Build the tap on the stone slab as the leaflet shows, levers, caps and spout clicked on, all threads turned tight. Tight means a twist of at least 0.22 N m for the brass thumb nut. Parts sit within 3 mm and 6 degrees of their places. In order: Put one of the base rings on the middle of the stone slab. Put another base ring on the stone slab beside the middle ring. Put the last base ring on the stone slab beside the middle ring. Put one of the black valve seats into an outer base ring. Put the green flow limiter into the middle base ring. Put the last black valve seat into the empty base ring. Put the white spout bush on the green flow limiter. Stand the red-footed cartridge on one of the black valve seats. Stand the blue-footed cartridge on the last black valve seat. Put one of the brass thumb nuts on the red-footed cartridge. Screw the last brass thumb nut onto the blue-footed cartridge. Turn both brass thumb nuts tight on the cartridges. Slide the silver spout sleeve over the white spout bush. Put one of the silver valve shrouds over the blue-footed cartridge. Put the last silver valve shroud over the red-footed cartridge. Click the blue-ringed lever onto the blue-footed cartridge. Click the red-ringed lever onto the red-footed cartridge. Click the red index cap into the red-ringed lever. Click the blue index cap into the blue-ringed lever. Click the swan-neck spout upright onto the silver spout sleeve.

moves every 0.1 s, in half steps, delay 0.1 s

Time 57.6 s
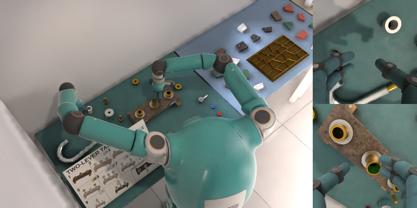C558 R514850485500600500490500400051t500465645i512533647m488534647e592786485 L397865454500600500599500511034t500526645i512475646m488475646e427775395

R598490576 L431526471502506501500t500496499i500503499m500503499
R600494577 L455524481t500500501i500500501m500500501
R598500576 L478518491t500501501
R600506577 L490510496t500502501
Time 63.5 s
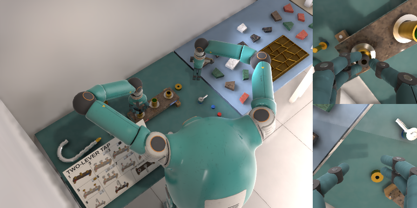C558 R564858523500600500490500400052t500465645i512534646m488535647e630791489 L485859462506600502600494508011t500515645i512487647m488488646e437765414

hold
hold
L500498500
L500494500
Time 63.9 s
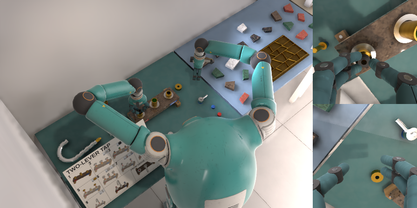C558 R564858523500600500490500400052t500465645i512534646m488535647e630791489 L485859462506600502600494508011t500515645i512487647m488488647e437765414

L498498499e504490500
L498502499e503494502
L500504500
L500506500
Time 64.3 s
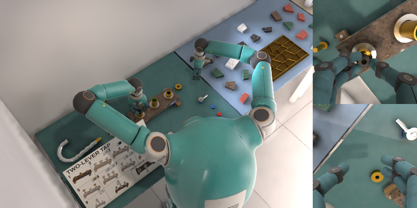C558 R564858523500600500490500400052t500465645i512534646m488535647e630791489 L485859462506600502600494508010t500515645i512487647m488488646e437764414

hold
Li500506498m500506498
Li500505498
hold
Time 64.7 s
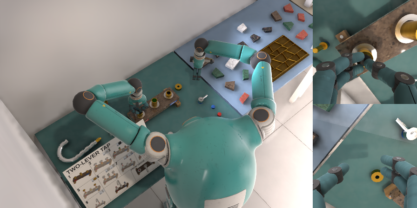C558 R564858523500600500490500400052t500465645i512534646m488535647e630791489 L484860462506600502600494508000t500507642i512491645m488491645e437764414

L503500499
L504496500
L507494500
L507498500
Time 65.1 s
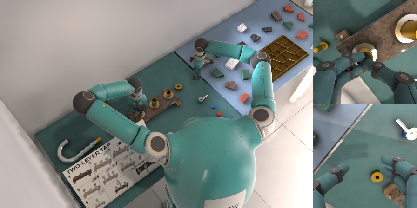C558 R564858523500600500490500400052t500465645i512534646m488535647e630791489 L484859462505600502600494508000t500506642i512491645m488492645e437764414

L507502500
L507504500
hold
hold
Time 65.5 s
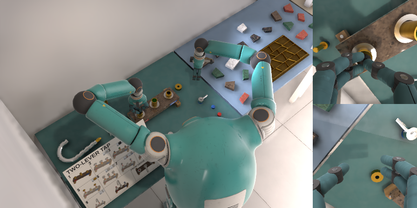C558 R564858523500600500490500400052t500465645i512534646m488535647e630791489 L485859462505600502600495508000t500506642i512491645m488491645e437764414

L500500500500500500500
hold
hold
L504500500i500504499
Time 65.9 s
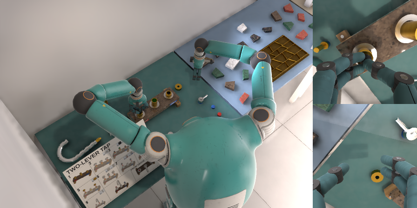C558 R564858523500600500490500400052t500465645i512534646m488535647e631791489 L484859462505600502600495508000t500506642i512492645m488492645e437764414

hold
hold
hold
hold
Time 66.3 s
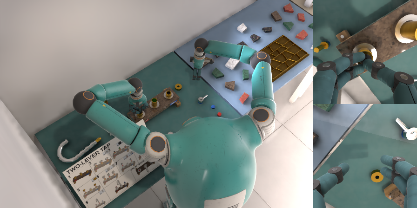C558 R564858523500600500490500400052t500465645i512534646m488535647e631791489 L484859462505600502600495508000t500506642i512492645m488492645e437764414

hold
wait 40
L503500499t500502501i500502499m500501499
L500498500t500509502i500494500m500494500
L498498499t500516503i500487501m500487501
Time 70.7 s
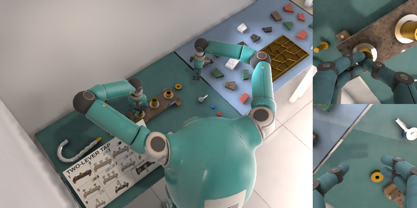C558 R564858523500600500490500400052t500465645i512534646m488535647e631791489 L484859462505600502600495508000t500507642i512492645m488492645e437764414

L498496499t500516503i500486502m500485502
L498494499i500490501
L500494500
L500492500
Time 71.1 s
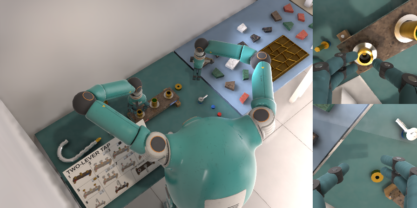C558 R564858523500600500490500400052t500465645i512534646m488535647e631791489 L484858462505600502600495508028t500523645i512479646m488478646e437764413

L500490500
L502490501498500506500
L502488501496500510500
L503486502496500507500
